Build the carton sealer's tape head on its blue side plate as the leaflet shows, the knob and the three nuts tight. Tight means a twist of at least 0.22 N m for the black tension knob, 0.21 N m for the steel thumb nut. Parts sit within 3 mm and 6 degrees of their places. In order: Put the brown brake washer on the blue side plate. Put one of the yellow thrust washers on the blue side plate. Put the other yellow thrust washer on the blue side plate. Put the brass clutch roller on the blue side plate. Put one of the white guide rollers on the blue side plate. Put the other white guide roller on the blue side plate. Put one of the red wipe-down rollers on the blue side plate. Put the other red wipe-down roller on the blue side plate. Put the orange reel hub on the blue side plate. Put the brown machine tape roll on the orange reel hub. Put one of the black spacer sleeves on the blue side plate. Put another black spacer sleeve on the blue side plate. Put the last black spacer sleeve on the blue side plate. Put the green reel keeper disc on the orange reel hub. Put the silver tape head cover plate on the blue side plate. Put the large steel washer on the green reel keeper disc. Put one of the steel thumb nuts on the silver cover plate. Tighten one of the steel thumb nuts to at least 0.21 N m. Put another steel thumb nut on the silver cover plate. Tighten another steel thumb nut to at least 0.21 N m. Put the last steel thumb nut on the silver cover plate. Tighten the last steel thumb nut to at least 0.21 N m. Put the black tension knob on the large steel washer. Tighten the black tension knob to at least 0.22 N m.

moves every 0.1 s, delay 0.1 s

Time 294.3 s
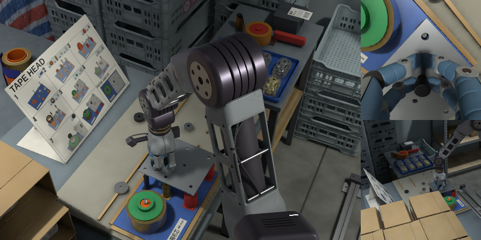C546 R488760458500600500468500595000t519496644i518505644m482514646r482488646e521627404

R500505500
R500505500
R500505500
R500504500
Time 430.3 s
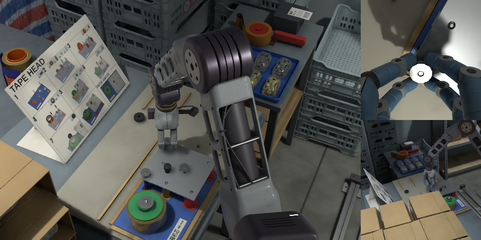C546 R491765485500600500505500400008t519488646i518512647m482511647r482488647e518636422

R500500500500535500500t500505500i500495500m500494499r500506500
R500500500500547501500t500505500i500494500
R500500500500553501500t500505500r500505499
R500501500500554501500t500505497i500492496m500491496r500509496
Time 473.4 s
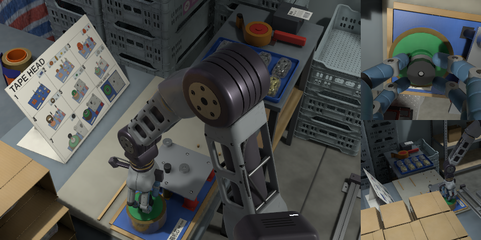C546 R478761430500600500520500598029t519478647i518523646m482523646r482477647e520623390

R500500500501440500500
R500499500500440500500
R500500500500440499500
R500500500500440499500
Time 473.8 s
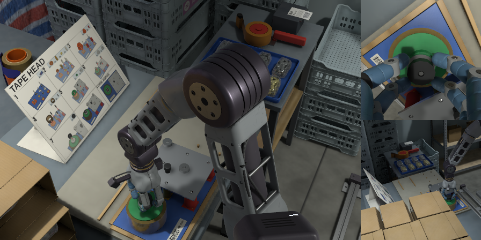C546 R478761430500600500440500580028t519478647i518522646m482522646r482478647e520623390

R500500500500440499500
R500500500500440500500
R500500500500440500500
R500500500500441499500
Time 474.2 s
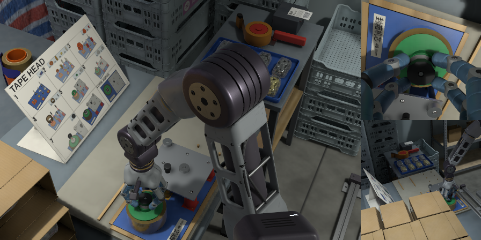C546 R478761430500600500400500507028t519478647i518522646m482522646r482478647e520623390

R500500500501441499500
R500500500500440500500
R500500500500440500500
R499500500500440499500
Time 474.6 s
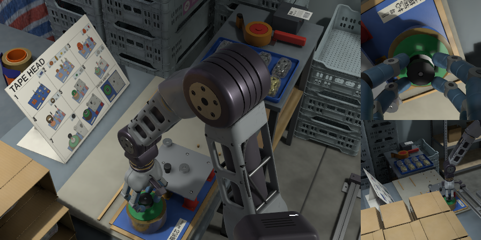C546 R478761430500600500429500430028t519478647i518522646m482522646r482478647e520623390

R500500500501440499500
R500500500501440500500
R500500500500440500500
R500500500500444499500
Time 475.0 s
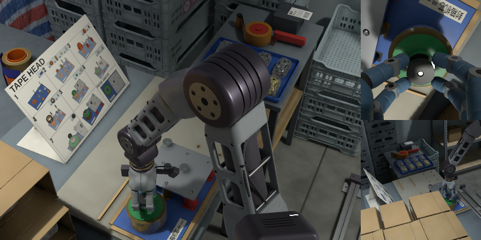C546 R478761430500600501507501400028t519478647i518522646m482522646r482478647e520623390

R500500500500464499500
R500500500500486500500
hold
hold
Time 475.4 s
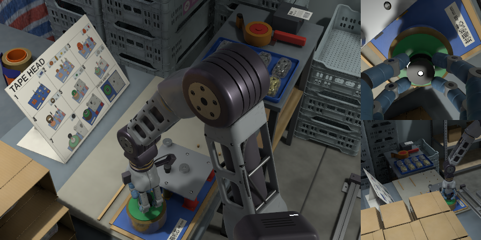C546 R478761430500600500548500412028t519478647i518522646m482522646r482478647e519623390

R500500500500501500500t500502500i500499500m500499500r500502500
R500500500500502500500t500505500i500496500m500496500r500505500
R500500500500504500500
R500500500500507500500t500505500i500496500m500496500r500505500
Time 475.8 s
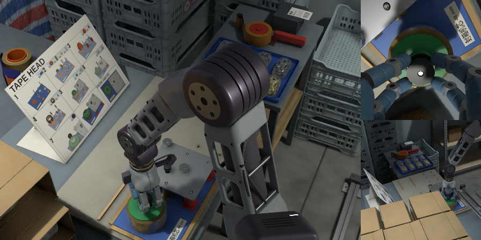C546 R478761430500600500546500411023t519481647i518520646m482520646r482480647e519623390

R500500500500513500500t499500500i500496500m500496500r500505500
R500500500500521500500t500499500i500496500m500496500r500505500
R500500500500535500500i500501500m500501500r500505500
R500500500500547500500t500501500i500501500m500501500r500506500
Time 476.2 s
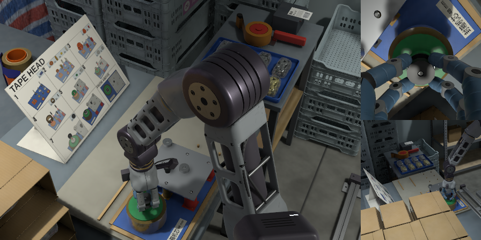C546 R478761430500600500524500403021t518481647i518518647m482518647r482484647e519623390

R500500500500553501500r500507500
R500501500500554501500r500508499
R501501499499554500500r500509499
R501501499499554500500r500509498
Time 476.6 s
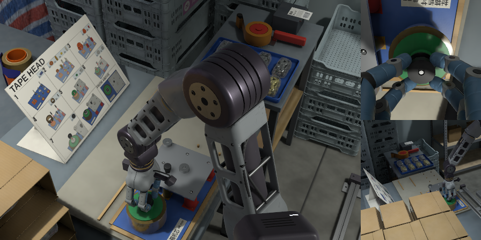C546 R478761431500600501452501413023t518481647i518520647m482519647r482487648e520623390

R501501498499555500500t500504499i500497499m500497499r500506498
R501501498499555500500t500508497i500491497m500491497r500511495
R501501498499554500500t500512496i500485495m500486495r500516492
R500501498499554501500t500512495i500484494m500486495r500519491
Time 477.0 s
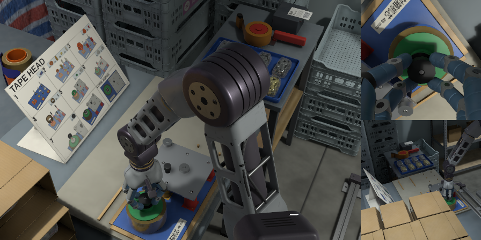C546 R478761431500600500404500472020t518482647i518519647m482515645r482489648e519623390

R500501498500554501500i500484494m500490496
R499500498500555500500m500492497r500517492
R499500498499555500500i500485494
R499500499499554501500
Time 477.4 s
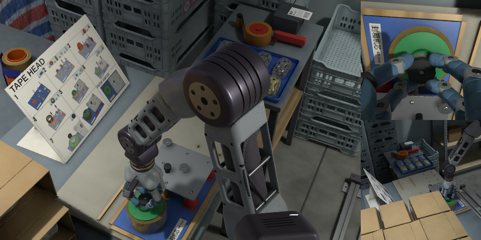C546 R478761431501600500412500547017t519484646i518518646m482512645r482489647e519623390

R498500499500554501500
R498500499500554501500
R498500499500554501500
R498500500500554501500
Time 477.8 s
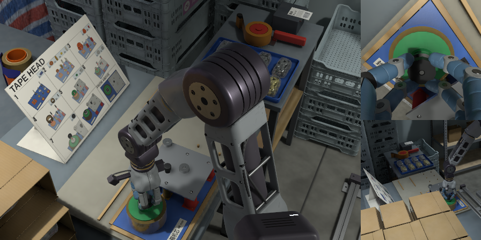C546 R478761430500600500469500595017t519484646i518518646m482512645r482490647e520623390

R498500500500555501500
R498500501500555501500
R498500501500554501500
R498500501500554501500
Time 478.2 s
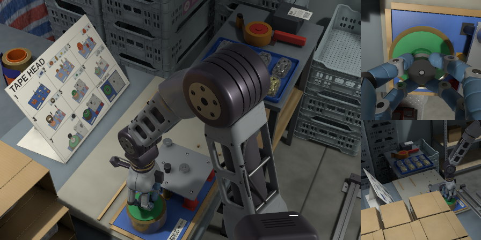C546 R478761430500600500545500589017t519484646i518518646m482512645r482490647e520623390

R498500502500554501500
R499500502500555501500
R499500502500555500500
R500500502500554500500
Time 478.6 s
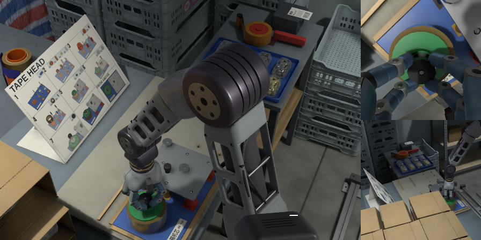C546 R478761430500600500595500533017t519484646i518518646m482512645r482490647e519623390

R500500502500554500500
R501500502500551501500
R501500501500533500500
R501500501501513500500
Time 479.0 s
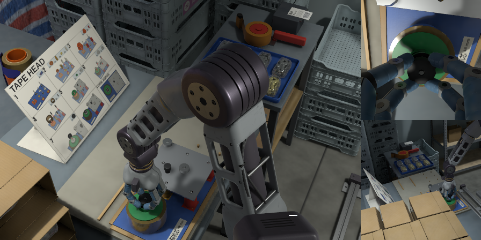C546 R478761430500600500592500461017t519484646i518518646m482512645r482490647e519623390

hold
hold
R500500500500500500500
hold
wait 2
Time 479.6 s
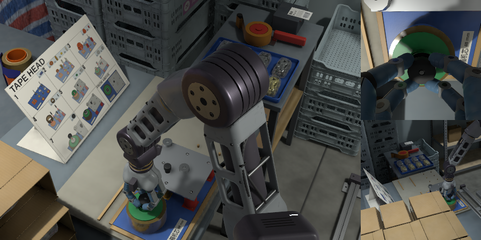C546 R477761430500600500590500456018t519484646i518518646m482512645r482490647e519623390

R500500500500500500500
hold
Rt499509497i501484494m501492497r501515493
hold
Ri501485495m501492497r501515494
R501500500500499500500t500504499i500493498m500496499r500507498
R502500501500497500500t500500499i500499500m500500501r500501500
R502500501500495500500t500499500i500501500m500501500r500500499
R501500501500492500500r500500499
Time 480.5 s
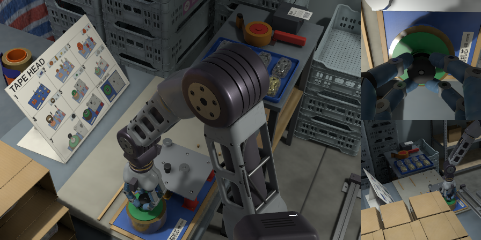C546 R478761430500600500591500459020t519483646i518519647m482513645r482488648e519623390

R501500501500478500500t500499500i500501500m500502500r500500499
R501500501500458499500i500502500m500503500
R501500501501444499500t499495499i500505499m500506500r500497499
R500500501501440500500i500504500m500506500
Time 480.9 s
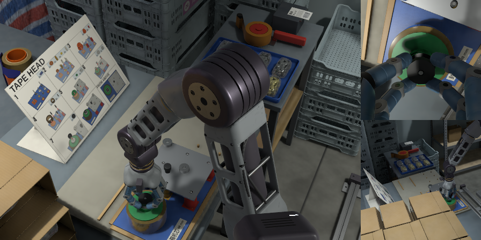C546 R478761430500600500600500499023t519481647i518521647m482514645r482486647e519623390

R500500501500439500500t499496499i500502500m500506500
R500500501500440500500t500500501i500499500
R500500500501440500500t500502501i500498500m500499500
R500499500501440500500i500498500
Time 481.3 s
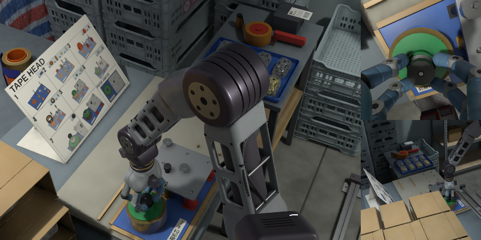C546 R478761430500600500566500575029t518478646i518523646m482520645r482483647e519623390

R500500500500440499500i500498500r500502500
R500500500500440499500
R500500500500440500500
R500500500501440500500
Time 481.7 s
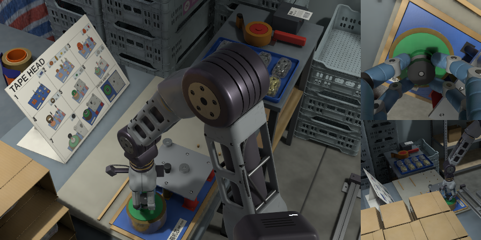C546 R478761430500600500486500599025t518480647i518521646m482518645r482483647e519623390

R499500500501440500500m500499500r500502500
R500500500500440499500
R500500500500441499500
R499500500500441499500
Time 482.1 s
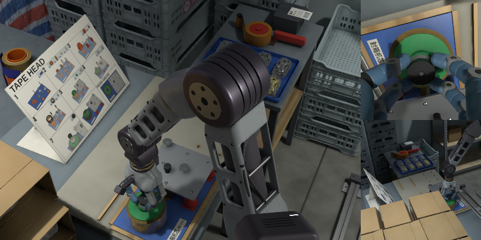C546 R478761430500600500416500555025t518480647i518521646m482518645r482483647e520623390

R499500500500440500500r500503499
R500500500500440500500
R500500500501440500500r500504498
R500500500501440500500r500504498
